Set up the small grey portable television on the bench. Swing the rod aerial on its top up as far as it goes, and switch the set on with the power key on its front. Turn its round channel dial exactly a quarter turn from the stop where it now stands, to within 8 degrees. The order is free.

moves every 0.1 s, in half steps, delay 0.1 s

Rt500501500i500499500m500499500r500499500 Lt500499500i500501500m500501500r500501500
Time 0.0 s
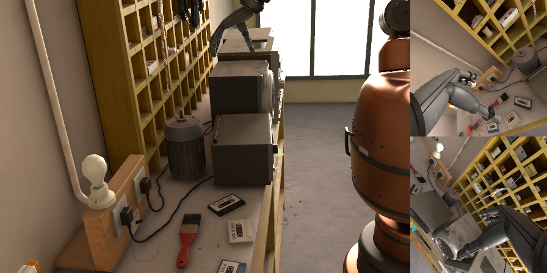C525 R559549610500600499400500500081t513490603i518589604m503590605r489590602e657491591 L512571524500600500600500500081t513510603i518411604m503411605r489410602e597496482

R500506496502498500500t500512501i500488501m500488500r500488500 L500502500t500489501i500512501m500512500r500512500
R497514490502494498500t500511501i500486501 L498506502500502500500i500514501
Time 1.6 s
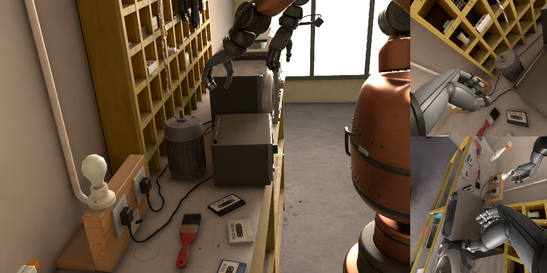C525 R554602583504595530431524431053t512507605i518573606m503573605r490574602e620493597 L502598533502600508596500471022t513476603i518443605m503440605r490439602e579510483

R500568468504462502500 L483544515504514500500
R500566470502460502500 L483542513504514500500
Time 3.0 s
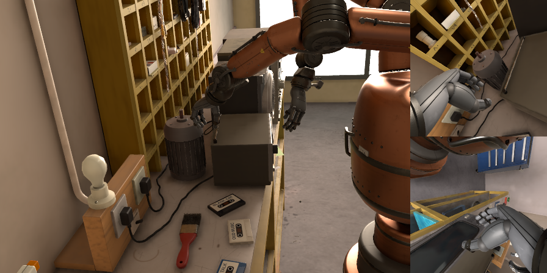C525 R557645567448583517506523403054t512507605i518573606m503573605r490574602e582526609 L492631542506598516580505441030t512482604i518439605m503439606r490439602e559549474

R507546488506484536500 L494540504504510500500
R505544488506488536500 L492538506502510500500
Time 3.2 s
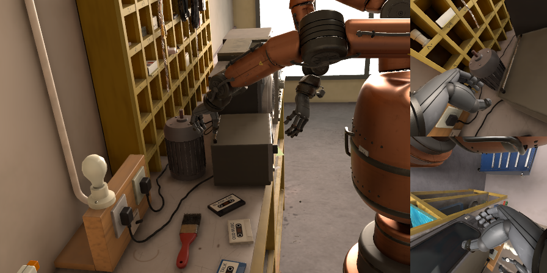C525 R558650566436576514509526404054t512507605i518573606m503573605r490574602e577533609 L491635543507598517578505438030t512482604i518439605m503439606r490439602e558555473

R501544486508492538500 L494534506502508500500
R497546484508496540500 L496528504502506500500
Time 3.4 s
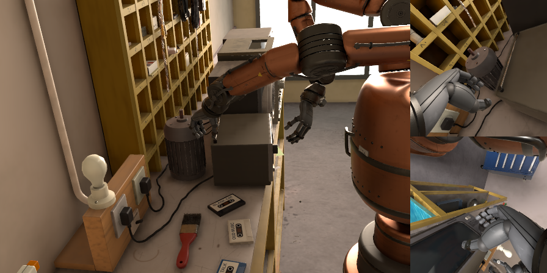C525 R558655564426566513509529405054t512507605i518573606m503573605r490574602e573542608 L490639543508598518576505435030t512482604i518439605m503439606r490439602e558562473

R495546480508500540500 L498520502502506500500
R493546476510504538500 L498512502
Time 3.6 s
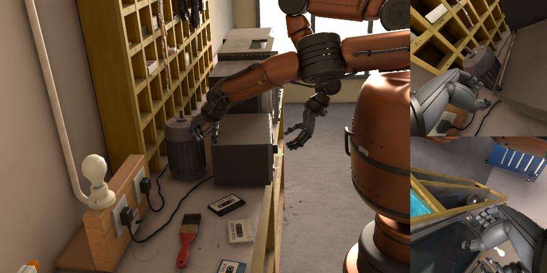C525 R557659562417554514506533406054t512507605i518573606m503573605r490574602e569554607 L490642544508598518574506434030t512482604i518439605m503439606r490439602e558566474

R491546474510506538500 L498506500
R488546473510510538500
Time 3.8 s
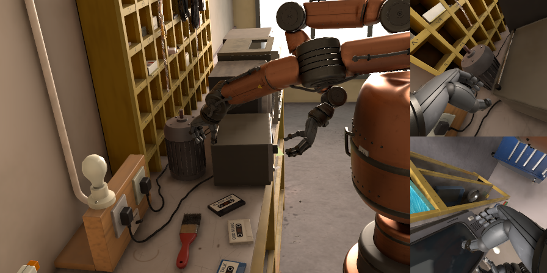C525 R555664560411542518499538407054t512507605i518573606m503573605r490574602e567566605 L489643544509598518574506433030t512482604i518439605m503439606r490439602e558569474

R489544475508512536500
R487540475506512530500
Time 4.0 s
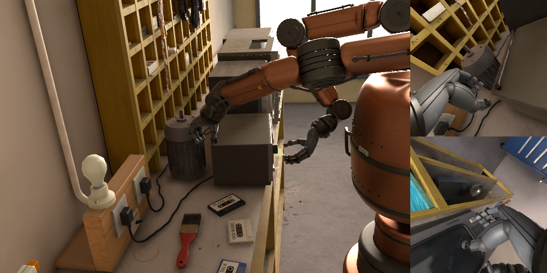C525 R554669557407528523490540409054t512507605i518573606m503573605r490574602e567579602 L489643544509598518574506433030t512482604i518439605m503439606r490439602e558569474

R489532481505510522500
R493520486503508514500
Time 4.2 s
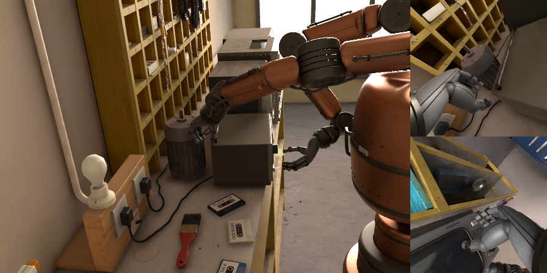C525 R552672555406518527482541410054t512507605i518573606m503573605r490574602e568589599 L489643544509598518574506433030t512482604i518439605m503439606r490439602e558569474

R498510492500504508500
R500504498500502504500
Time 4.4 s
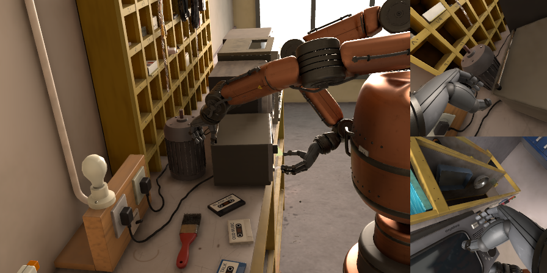C525 R552674554406514530478541411054t512507605i518573606m503573605r490574602e569595597 L489643544509598518574506433030t512482604i518439605m503439606r490439602e558569474

hold
hold
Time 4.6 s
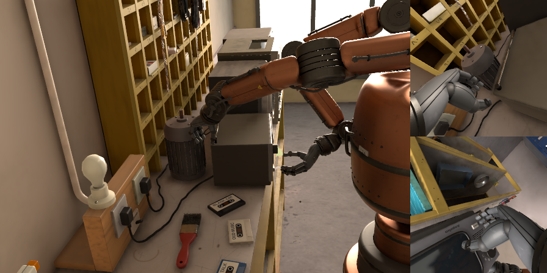C525 R552674554406513530477540412054t512507605i518573606m503573605r490574602e570596596 L489643544509598518574506433030t512482604i518439605m503439606r490439602e558569474

R500498500 L502500500
R496498500 L504506502
R488500501 L504516504
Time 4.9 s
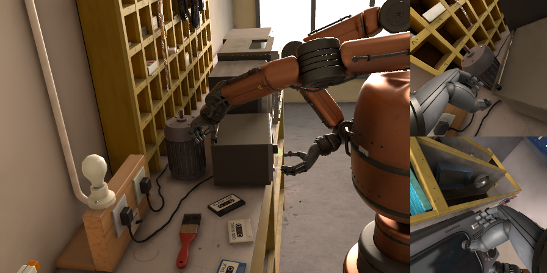C525 R552674554406513530477540411054t512507605i518573606m503573605r490574602e570596596 L489643544509598518574506433030t512482604i518439605m503439606r490439602e558569474

R480500503 L506532508500502500500
R474500503 L511540509
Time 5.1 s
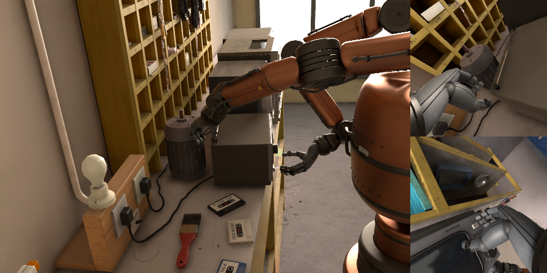C525 R551674554406513530477540411054t512507605i518573606m503573605r490574602e569596596 L490645544509598518574506433030t512482604i518439605m503439606r490439602e558570474

R476500503500502500500 L515532509
R482498503e500494506 L516516507
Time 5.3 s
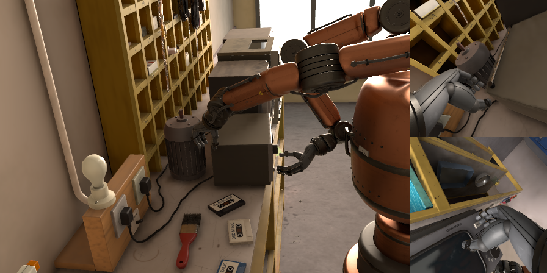C525 R548675554406513530477541412054t512507605i518573606m503573605r490574602e569594596 L491649545509598518573506432030t512482604i518439605m503439606r490439602e558573476

R486498503 L518506503
R484498503 L514502501
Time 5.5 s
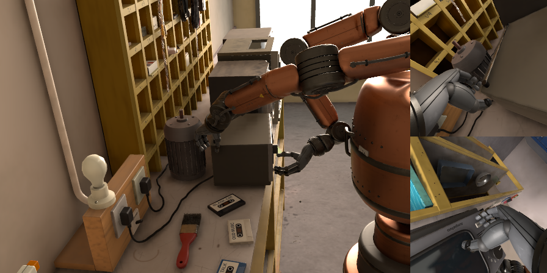C525 R546675554406513531477541412054t512507605i518573606m504573605r490574602e569594597 L493652546509598518573506432030t512482604i518439605m503439606r490439602e558573476

R486498503 L510502499i500502500
L510500501i501505499
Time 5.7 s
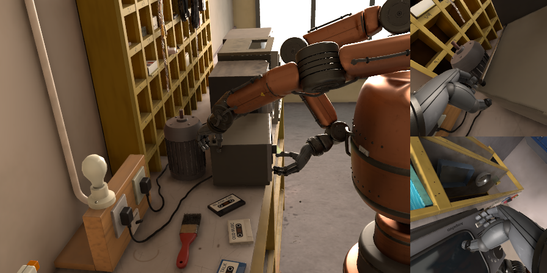C525 R545675554406513530477541411053t512507605i518573606m504572604r490574602e569594597 L494652546508598518573506432032t512482604i517435606m503439606r490439602e558572475

R498498504 L506502502i501508499
R510498501 L500502504i501510499
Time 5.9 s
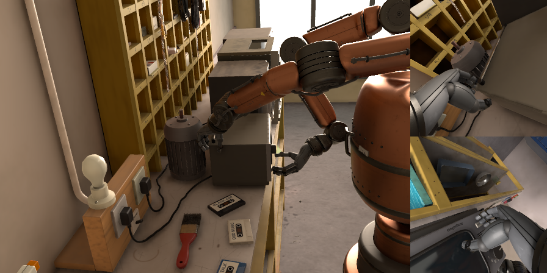C525 R545675554406513530477541411053t512507605i518573606m504572604r490574602e569593597 L494651546508598519574507433034t512482604i516432606m503439606r490439602e558571475

R528496496502500500500 L498502504i501512499
R542490492504500498500m499501501 L496500502i501511499
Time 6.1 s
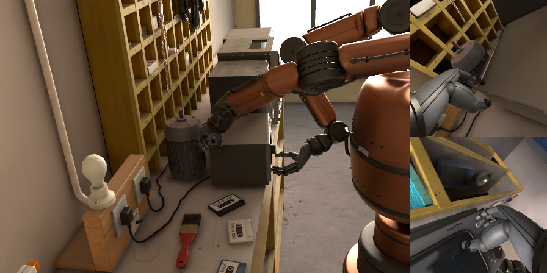C525 R546675555406513531477541412053t512507605i518573606m504572605r490574602e569594597 L493652546508598519574506433033t512482604i517434606m503439606r490439602e558572475

R529468482514496491500 Li501509499
R509446473523494487500 Li501506499
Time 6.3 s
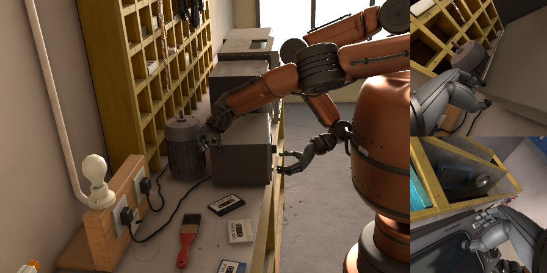C525 R550674554406513531477542412054t512507605i518573606m503573605r490574602e569594596 L493652546509598519573506432030t512482604i517440605m503439606r490439602e558573476

R492436470527492484500m500499500
R488440471525492485500e463408452 L502500500i501503499
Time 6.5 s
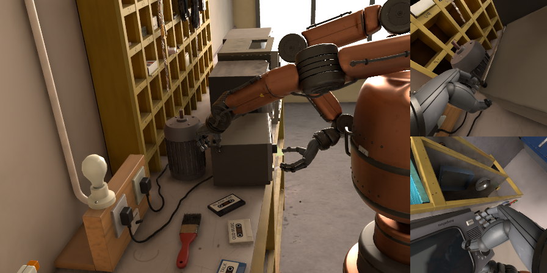C525 R551668551406515529482550415054t512507605i518573606m503574606r490574602e566588594 L493652546509598518573506432029t512482604i518442605m503439606r490439602e558573476

R489454479519494489500e471422446 Li500502499
R493470486514496493500e482444459
